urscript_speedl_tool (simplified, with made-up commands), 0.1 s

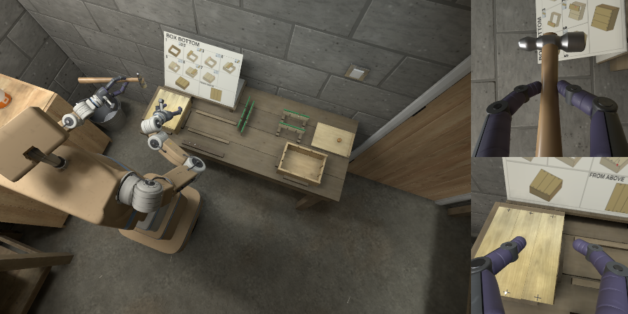R -337 1209 670, 17 65 74, 98 0 -22, 60, tips 0 -38 146, 0 38 146. L -550 1109 759, 72 0 69, 0 100 0, 15, tips 0 16 146, 0 -16 146. Base. Camera 1385, -1 95 31, 100 1 0

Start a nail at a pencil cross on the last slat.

right: speedl(in_tool([-0.042, 0.004, 0.033, 0.00, 0.00, 0.00]), a=5)
right: rq_move(135)
right: set_thumb([0.000, 0.000, 0.000])
right: set_index([0.000, 0.000, 0.000])
left: speedl(in_tool([-0.001, 0.049, -0.001, 0.00, 0.00, 0.00]), a=5)
left: rq_move(254)
left: set_thumb([0.000, 0.000, 0.000])
left: set_index([0.000, 0.000, 0.000])
set_base([0.000, 0.000, 0.00])
